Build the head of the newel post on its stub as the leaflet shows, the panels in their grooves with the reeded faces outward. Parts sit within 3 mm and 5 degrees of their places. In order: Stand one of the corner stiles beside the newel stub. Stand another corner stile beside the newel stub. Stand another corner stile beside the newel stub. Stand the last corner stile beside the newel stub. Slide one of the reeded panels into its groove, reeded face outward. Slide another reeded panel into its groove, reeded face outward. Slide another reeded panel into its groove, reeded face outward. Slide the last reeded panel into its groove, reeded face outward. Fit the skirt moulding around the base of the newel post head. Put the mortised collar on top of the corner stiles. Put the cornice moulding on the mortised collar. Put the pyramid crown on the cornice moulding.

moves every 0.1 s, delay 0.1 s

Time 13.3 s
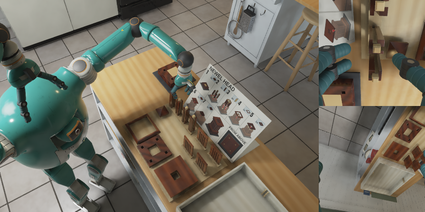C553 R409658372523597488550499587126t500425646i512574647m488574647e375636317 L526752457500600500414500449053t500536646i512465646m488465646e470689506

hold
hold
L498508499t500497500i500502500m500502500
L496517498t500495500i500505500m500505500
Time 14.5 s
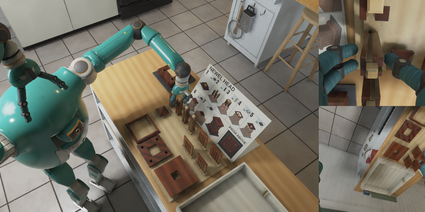C553 R409658372523597488550499587126t500425646i512574647m488574647e375636317 L524768456500600500414500449032t500524646i512475646m488475646e472692506

Lt500495500i500504500m500504500
Lt500495500i500504500m500504500
Lt500495500i500504500m500504500
Lt500499499i500500501m500500501
Lt500490496i500507498m500507498
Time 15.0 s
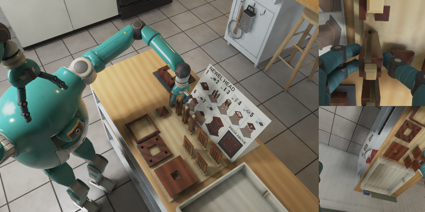C553 R409658372523597488550499587126t500425646i512574647m488574647e375636317 L524768456500600500414500449023t500519646i512479647m488479647e472692506

L500498500t500481491i500514495m500514495
L500490500t500475488i500520492m500520492
L500479500
L500467500i500521492
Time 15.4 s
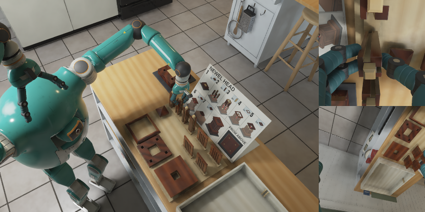C553 R409658372523597488550499587126t500425646i512574647m488574647e375636317 L524765456500600500414500449019t500516645i512479646m488481646e471692507

L500458500501500500500
L500450501
L500444504
L500447518500500500500
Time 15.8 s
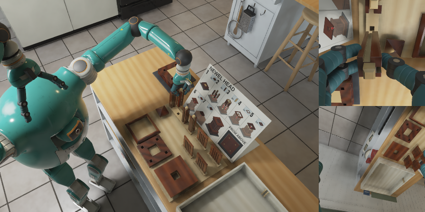C553 R409658372523597488550499587126t500425646i512574647m488574647e375636317 L524745456500600500414500449019t500516645i512479646m488481646e470688507

L501455534
L501470549
L501486559
L501499563500499500500
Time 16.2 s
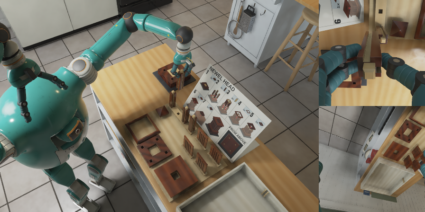C553 R409658372523597488550499587126t500425646i512574647m488574647e375636317 L524729473500600500414500449019t500516645i512479646m488481646e464685512

L501506561
L501511561
L502514560
L502518560
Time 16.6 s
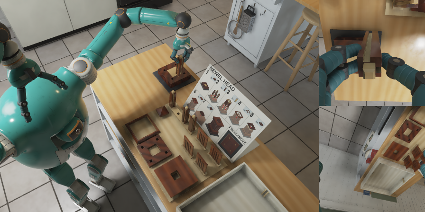C553 R409658372523597488550499587126t500425646i512574647m488574647e375636317 L525732500500600500414500448019t500516645i512479646m488481646e454684519

L501520559e491504507
L501522557500499500500
L502522553
L501523548
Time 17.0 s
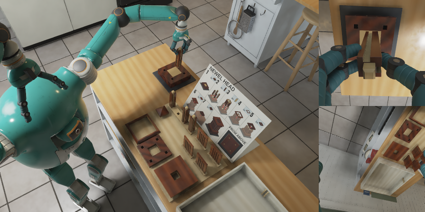C553 R409658372523597488550499587126t500425646i512574647m488574647e375636317 L525741526500600500415500448019t500516645i512479646m488481646e450685522

L501521541
L501519534
L501518526
L501518515
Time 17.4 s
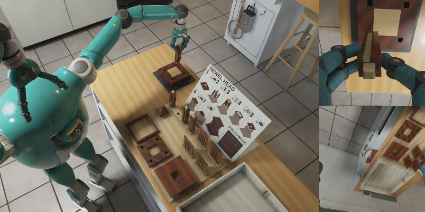C553 R409658372523597488550499587126t500425646i512574647m488574647e375636317 L525750543500600500415500448019t500516645i512479646m488481646e453687520

L500516506
L500509502
hold
L500500500500499499500
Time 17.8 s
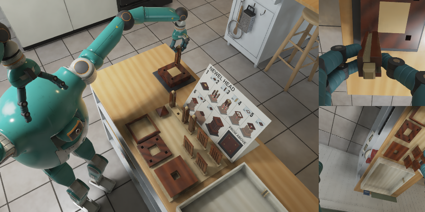C553 R409658372523597488550499587126t500425646i512574647m488574647e375636317 L525755546500600500415500448019t500516645i512479646m488481646e455688520

hold
L500500500500500500500
hold
hold
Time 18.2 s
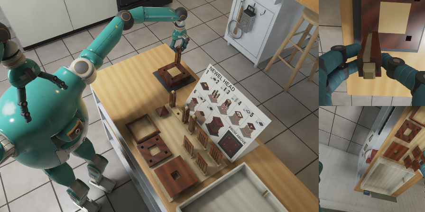C553 R409658372523597488550499587126t500425646i512574647m488574647e375636317 L525755546500600500415500448019t500516645i512479646m488481646e455688520

L498500500500501500500
L496500501500503499500
L496501501500504498500
L496502501500504498500
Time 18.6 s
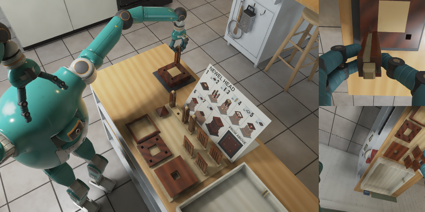C553 R409658372523597488550499587126t500425646i512574647m488574647e375636317 L524755546501600501413501450019t500516645i512479646m488481646e454688520

L496502501500503499500
L498503501
L499505500500501500500
L499507500
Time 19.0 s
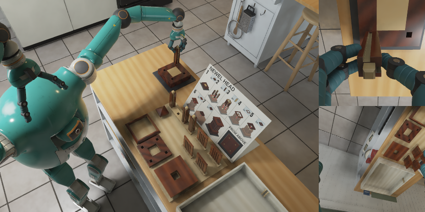C553 R409658372523597488550499587126t500425646i512574647m488574647e375636317 L523757546503600501412503453019t500516645i512479646m488481646e451687522

L500507500t500478490i500522491
L500507500
L500507499
L500506499
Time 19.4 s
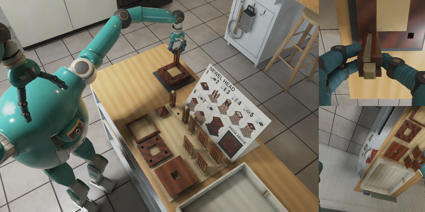C553 R409658372523597488550499587126t500425646i512574647m488574647e375636317 L523760546502600501411502454019t500516645i512479646m488481646e452687522

L500503500
L500501500
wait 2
L500501500t500488496i500511496m500509497
L500502500t500499500i500501500m500501500
Lt500501500i500499500m500499500
Lt500503500i500497500m500497500
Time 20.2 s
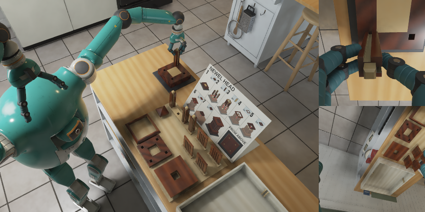C553 R409658372523597488550499587126t500425646i512574647m488574647e375636317 L523761546503600501411503454021t500517645i512479646m488480646e452688521

L500501500t500503500i500497500m500496500
L500497500t500510500i500492500m500492500
L500488500t500516500i500487500m500487500
L500478501i500490500m500490500
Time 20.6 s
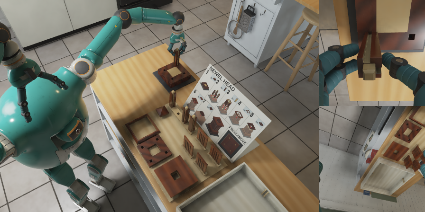C553 R409658372523597488550499587126t500425646i512574647m488574647e375636317 L523761546502600501411502454030t500522645i512475647m488476646e452688521

L500468501m500493500
L500464497500497500500
L501472482500484500500
L503483465501470500500
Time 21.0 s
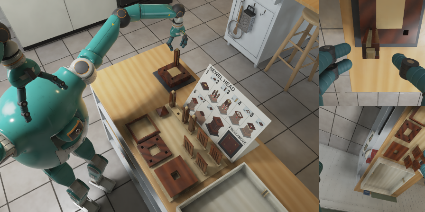C553 R409658372523597488550499587126t500425646i512574647m488574647e375636317 L523749546503600500412503452053t500535645i512465647m488466646e450686522

L504491456501462501500
L504496453500458501500e500501500
L504500453499458500500e504502499
L504500453499458500500e506501497
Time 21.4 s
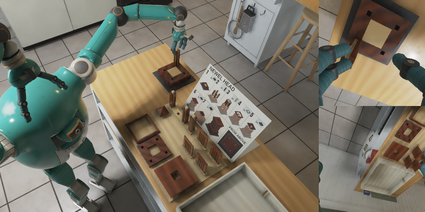C553 R409658372523597488550499587126t500425646i512574647m488574647e375636317 L524744528502600503448503414053t500536645i512465647m488465646e448685523

L503501453499457500500
L504500453499457500500
L504502454499458501500
L504502454500458500500
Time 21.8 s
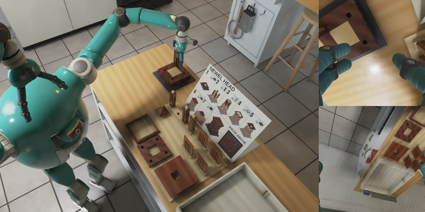C553 R409658372523597488550499587126t500425646i512574647m488574647e375636317 L526744508502600503509502400053t500536645i512465647m488465646e452685521

L504502454500458500500
L504502453499457500500
L504503454499458500500
L504504454499458500500
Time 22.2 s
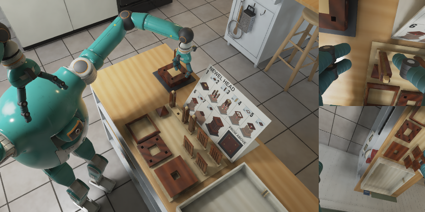C553 R409658372523597488550499587126t500425646i512574647m488574647e375636317 L528745487500600503566502425053t500536645i512465647m488465646e459686516

L504504453499458500500
L504504453499458500500e520501480
L504505455500459500500
L504504457500461500500
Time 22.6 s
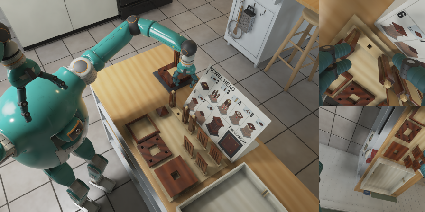C553 R409658372523597488550499587126t500425646i512574647m488574647e375636317 L530747467500600501598501478053t500536645i512465647m488465646e468688508

L503506462500465500500
L503506466499469499500
L502506472499474499500
L502507477500479500500
